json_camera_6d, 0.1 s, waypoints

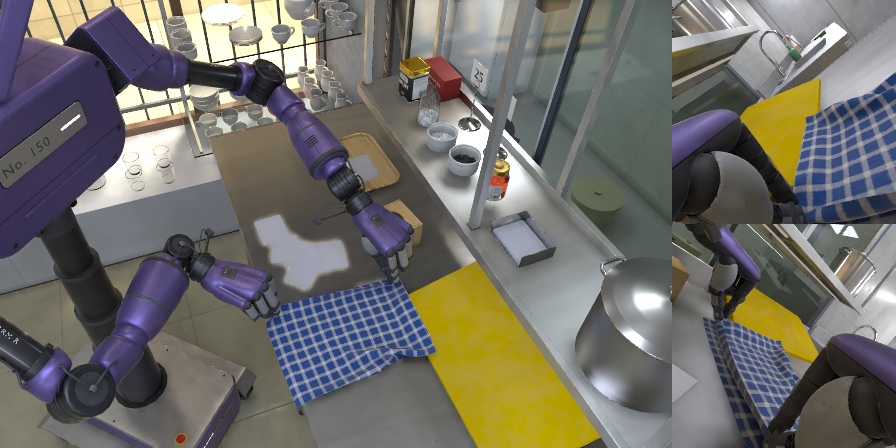R -190 262 1711, 41 70 59, 85 -6 -52, 0, tips 26 61 218, 30 83 218, 11 79 110, -18 75 98, -39 74 89. L 186 167 1789, 31 79 53, -59 -28 76, 0, tips 28 -65 219, 29 -88 219, 11 -79 109, -18 -75 97, -39 -73 89. Camera 1476, -1 -69 -73
{"right": {"position": [-0.190, 0.262, 1.711], "rotation": [0.327, -0.712, 0.621, 0.852, -0.062, -0.520], "gripper": 0.000, "thumb": [0.026, 0.061, 0.218], "index": [0.030, 0.083, 0.218], "middle": [0.011, 0.079, 0.110], "ring": [-0.018, 0.075, 0.098], "little": [-0.039, 0.074, 0.089]}, "left": {"position": [0.186, 0.167, 1.789], "rotation": [-0.748, 0.547, -0.376, -0.587, -0.279, 0.760], "gripper": 0.000, "thumb": [0.028, -0.065, 0.219], "index": [0.029, -0.088, 0.219], "middle": [0.011, -0.079, 0.109], "ring": [-0.018, -0.075, 0.097], "little": [-0.039, -0.073, 0.089]}}

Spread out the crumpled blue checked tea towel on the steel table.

{"right": {"position": [-0.196, 0.262, 1.736], "rotation": [0.322, -0.717, 0.618, 0.855, -0.062, -0.516], "gripper": 0.000, "thumb": [0.027, 0.076, 0.214], "index": [0.031, 0.076, 0.215], "middle": [0.011, 0.079, 0.110], "ring": [-0.018, 0.076, 0.098], "little": [-0.038, 0.074, 0.089]}, "left": {"position": [0.180, 0.168, 1.814], "rotation": [-0.748, 0.547, -0.376, -0.590, -0.289, 0.754], "gripper": 0.000, "thumb": [0.027, -0.083, 0.214], "index": [0.031, -0.077, 0.215], "middle": [0.012, -0.078, 0.110], "ring": [-0.018, -0.076, 0.097], "little": [-0.038, -0.073, 0.089]}}
